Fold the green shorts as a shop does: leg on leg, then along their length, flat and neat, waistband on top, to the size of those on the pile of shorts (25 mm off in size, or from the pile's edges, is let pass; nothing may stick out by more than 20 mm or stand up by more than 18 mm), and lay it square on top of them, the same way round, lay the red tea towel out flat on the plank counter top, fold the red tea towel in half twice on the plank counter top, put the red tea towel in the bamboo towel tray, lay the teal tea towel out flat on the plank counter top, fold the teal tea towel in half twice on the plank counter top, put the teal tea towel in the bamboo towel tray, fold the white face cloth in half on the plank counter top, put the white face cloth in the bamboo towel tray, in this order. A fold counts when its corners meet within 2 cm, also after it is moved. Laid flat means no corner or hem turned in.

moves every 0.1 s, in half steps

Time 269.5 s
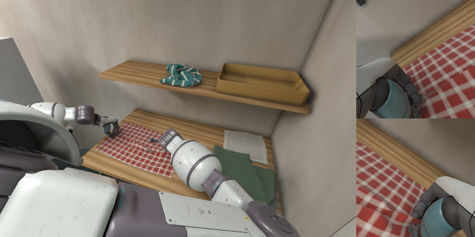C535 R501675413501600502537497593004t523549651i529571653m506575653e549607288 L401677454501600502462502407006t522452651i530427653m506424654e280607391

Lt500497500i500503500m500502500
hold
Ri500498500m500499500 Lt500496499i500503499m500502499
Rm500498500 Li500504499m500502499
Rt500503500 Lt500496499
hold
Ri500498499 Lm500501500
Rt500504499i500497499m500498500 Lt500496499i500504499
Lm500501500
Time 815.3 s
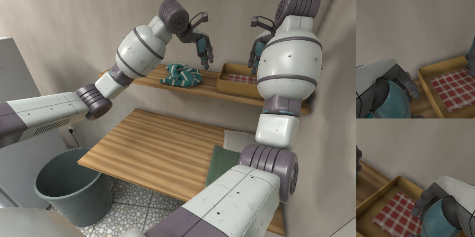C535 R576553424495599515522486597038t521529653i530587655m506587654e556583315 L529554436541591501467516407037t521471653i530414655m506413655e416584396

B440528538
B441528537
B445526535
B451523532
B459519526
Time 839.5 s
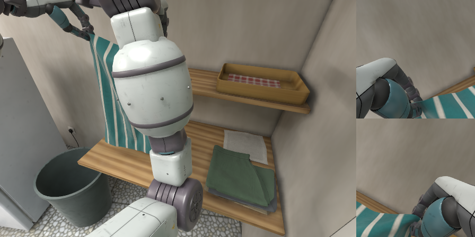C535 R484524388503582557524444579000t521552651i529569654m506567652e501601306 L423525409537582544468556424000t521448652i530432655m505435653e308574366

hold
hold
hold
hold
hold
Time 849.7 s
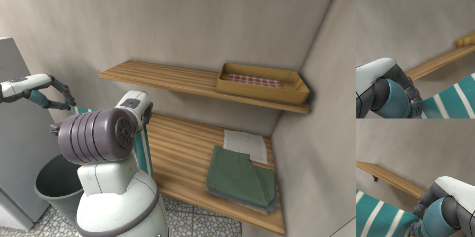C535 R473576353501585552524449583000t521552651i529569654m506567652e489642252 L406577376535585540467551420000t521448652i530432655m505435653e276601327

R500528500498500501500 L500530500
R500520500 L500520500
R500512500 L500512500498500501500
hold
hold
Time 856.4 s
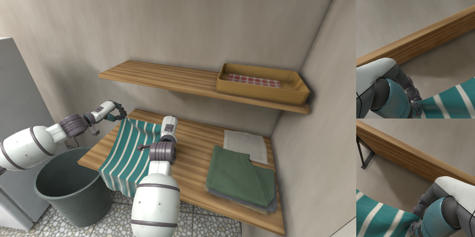C535 R495629415507571570519430569000t521552651i529569654m506567652e479649253 L428629441541571557472570434000t521448652i530432655m505435653e308629324

B551500503
B559500503
L502506506500500500500 B562500503
B559500503
B550500503
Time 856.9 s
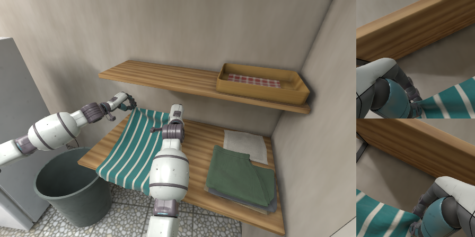C535 R503631446506571570519431569000t521552651i529569654m506567652e489649282 L436632470541571558472570434000t521448652i530432655m505435653e316629351

B538500502
Rt502513496 B524500501
hold
hold
hold
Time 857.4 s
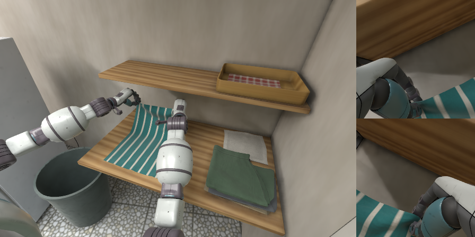C535 R506632458506572570518431570000t521552652i529569654m506567652e492649293 L439632482540571557473569433000t521448652i530432655m505435653e320629361

hold
hold
hold
hold
hold
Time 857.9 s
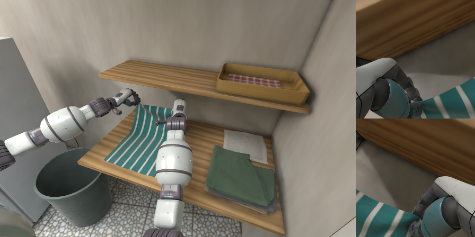C535 R506631457506571570518431570000t521552652i529570654m506567653e492649293 L439632481540571558473570434000t521448652i530432655m505435653e320629361

hold
R500500500
hold
hold
hold
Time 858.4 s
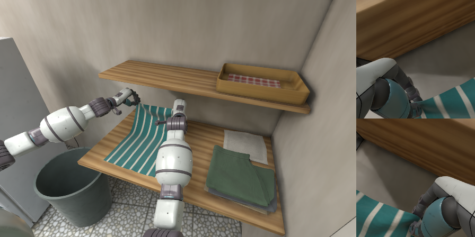C535 R506631457506571570518430569000t521552652i529570654m506567653e492649293 L439631481540571558473570434000t521448652i530432655m505435653e320629361

E500505
E500521
E500541
R500500500 E500551
E500541
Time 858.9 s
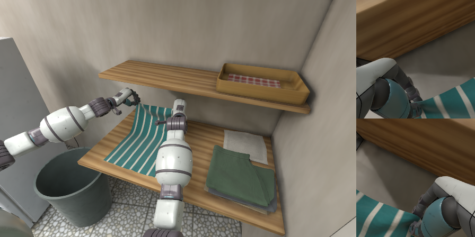C535 R506631457506571570518430569000t521552652i529570654m506567653e492649293 L439631481540571558473570434000t521448652i530432655m505435653e320629361

hold
hold
hold
hold
hold
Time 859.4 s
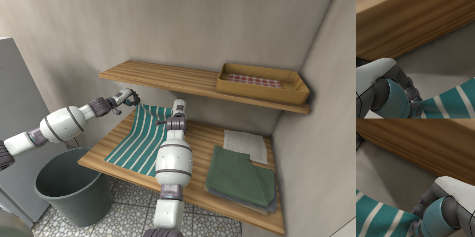C535 R506631457506571570518430569000t521552652i529570654m506567653e492649293 L439631481540571558473570434000t521448652i530432655m505435653e320629361

hold
hold
hold
R501506504 L501504504
R503512508 L503512508
R502520512498500501500 L504520511498500501500
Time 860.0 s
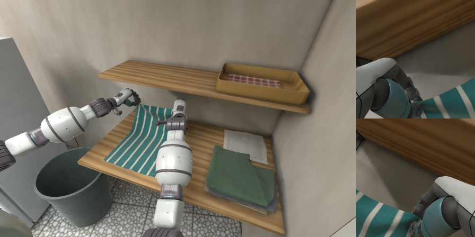C535 R506632457506571570518430569000t521552652i529570654m506567653e492649293 L439633482541571558473570434000t521448652i530432655m505435653e320629361

R503524514 L503526516
R504528518496500501500 L505528520496500501500
R505532520496502501500 L505534521496502501500
R505532521 L506534523496502501500
R505536520496500501500 L505538521
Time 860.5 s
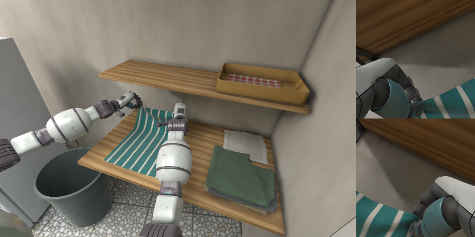C535 R507641462505573568519433571000t521552652i529570654m506567653e491648296 L440641487540573555471567432000t521448652i530432655m505435653e324629363

R505536520496500501500 L505534521498500501500
R507534521 L505532521496500501500
R505534521498502501500 L506534523
R505532521496502501500 L506534523496500501500
R503534520494500502500 L505538521496502501500
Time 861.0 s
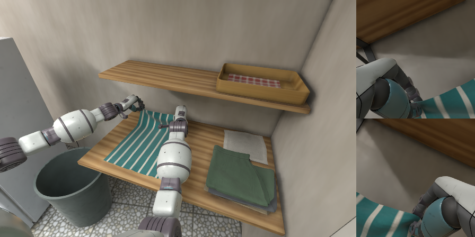C535 R508649467505575566521435573000t521552652i529570654m506567653e490646301 L442649492540575553471565430000t521448652i530432655m505435653e330628365

R507534519494500502500 L503534522494500502500
R507532521494500502500 L505534521494500502500
R503534522494500502500 L508534523494500502500
R505534521494500502500 L506536523492500503500
R505534520492500503500 L506534523492500503500
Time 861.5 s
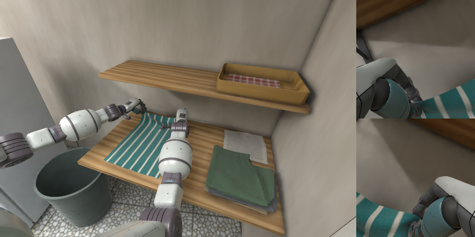C535 R510659473503579562522439576000t521552652i529570654m506567653e490642306 L444659498539579548469560427000t521448652i530432655m505435653e335625368

R507532519492500503500 L503534522492500503500
R505534520492500503500 L505536521492500503500e522476522
R505532521492500503500 L507534521492500503500e525472523
R505532521492500503500 L507532521492500503500
R507530519492500503500 L507532519491500503500
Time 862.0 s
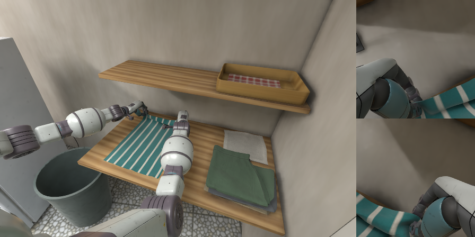C535 R511666478501582557523445580000t521552652i529570654m506567653e491636313 L445668503537582544468555423000t521448652i530432655m505435653e342619374

R505530515491500503500 L506530517491500503500
R504520511492500503500 L505520513492500503500
R503514508 L503514508
R501508504498500501500 L499506504
L500504500499500503500
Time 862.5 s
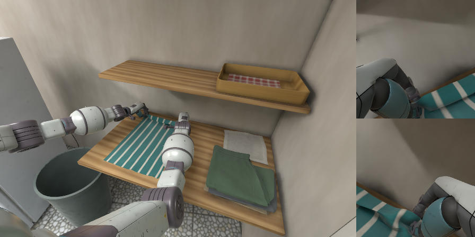C535 R512672480500585552524449583000t521552652i529570654m506567652e491632318 L446673506536585539467551421000t521448652i530432655m505435653e347614377

R500498500
hold
hold
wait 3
R502500506498500501500 L503500508
R506500513 L505500513497500499500
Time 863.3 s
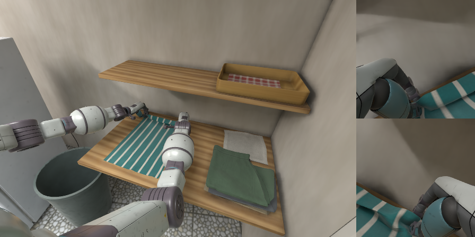C535 R512672481500586552524450583000t521552652i529570654m506567652e491632318 L446673506535585539466550420000t521448652i530432655m505435653e348613378

R510498522496500501500 L508500523496500499500
R511502526 L508502525494500502500
R510500524496500501500 L510502522
R508502516 L503502516
R505500507 L501502508498500501500
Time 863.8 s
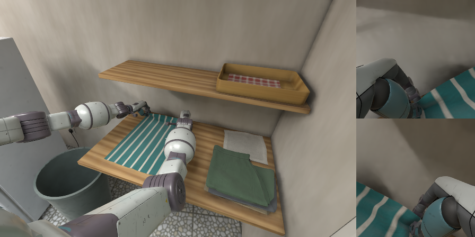C535 R514672486499587549525452584000t521552652i529570654m506567653e492624325 L448674512534587536466548419000t521448652i530432655m505435653e355606383

R501498502
hold
hold
hold
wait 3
R501500502
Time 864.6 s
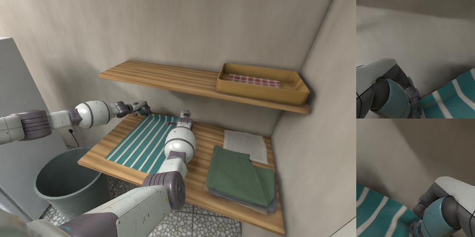C535 R514672486499587549525452584000t521552652i529570654m506567653e492624326 L448673512534587536466547419000t521448652i530432655m505435653e356604383

R501500504 L501500502t502485495
R500500506t501508497i500491497m500499500 L502500506t502490496i500509496m501501499
R503500508t500499500i500497499m500502501 L503498508t501498499i500504498m501498500
R503500509t500491501i500503500m500507502 L505498507t500507501i500496500m500493501
R504498511t500493501i500501500m500504501 L503498509t500506501i499499500m500496501
